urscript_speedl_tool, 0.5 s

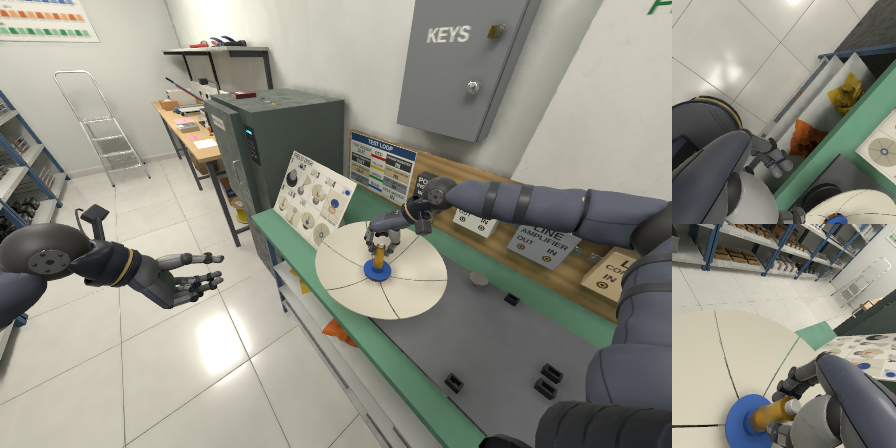R 123 436 448, 0 100 -1, -92 1 40, 17, tips 15 30 124, 24 62 125, 6 62 125, -10 42 57, -22 41 51. L -250 357 313, 81 31 51, 34 -94 4, 41, tips 15 -19 125, 23 -75 126, 7 -75 125, -10 -40 66, -21 -39 60. Base. Camera 1469, 0 61 79, 100 0 0

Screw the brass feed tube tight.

speedl(in_tool([0.000, 0.000, 0.000, 0.00, 0.00, 1.34]), a=5) # right
rq_move(250) # right
set_thumb([0.000, 0.000, 0.000]) # right
set_index([0.000, 0.000, 0.000]) # right
set_middle([0.000, 0.000, 0.000]) # right
set_ring([0.000, 0.000, 0.000]) # right
set_little([-0.001, 0.003, -0.002]) # right
speedl(in_tool([0.000, 0.000, 0.000, 0.00, 0.00, 0.00]), a=5) # left
rq_move(145) # left
set_thumb([0.000, 0.000, 0.000]) # left
set_index([0.000, 0.000, 0.000]) # left
set_middle([0.000, 0.000, 0.000]) # left
set_ring([0.000, 0.000, 0.000]) # left
set_little([0.000, 0.000, 0.000]) # left
set_base([0.000, 0.000, 0.000])
